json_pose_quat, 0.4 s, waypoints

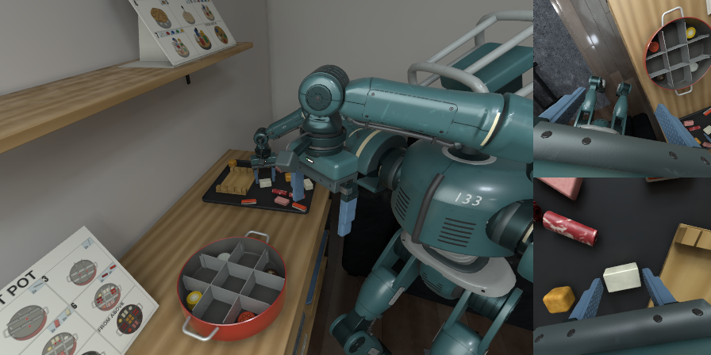R 132 -711 35, 0 0 -100, 91 -41 0, 63. L 413 -52 402, 0 0 -100, 0 -100 0, 110. Base. Camera 701 256 725, -44 -73 -52, -84 54 -6
{"right": {"position": [0.132, -0.711, 0.035], "rotation": [0.001, -0.838, -0.545, 0.001], "gripper": 0.063}, "left": {"position": [0.413, -0.052, 0.402], "rotation": [0.000, -1.000, 0.000, 0.000], "gripper": 0.110}, "base": [0.000, 0.000, 0.000]}

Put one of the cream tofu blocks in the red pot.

{"right": {"position": [0.132, -0.711, 0.026], "rotation": [0.003, -0.841, -0.541, 0.000]}}
